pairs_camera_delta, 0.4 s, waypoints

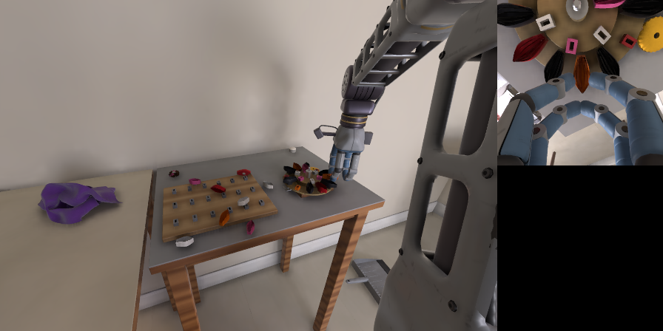R 264 29 586, 0 88 47, 22 -45 86, 13, tips 18 -12 146, 18 17 146, -18 5 143, -18 -5 143. Base. Head -19 28. Camera 344, 0 -88 -47

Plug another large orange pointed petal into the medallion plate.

position x=-1 y=+4 z=+2 rotation rx=+0.0 ry=-0.4 rz=-0.2 grip=-13 thumb thumb_x=+0 thumb_y=+22 thumb_z=-12 index index_x=+0 index_y=-33 index_z=-18 middle middle_x=+0 middle_y=-22 middle_z=-13 ring ring_x=+0 ring_y=+22 ring_z=-13 | base forward=+0 left=+0 turn_left=+0.0
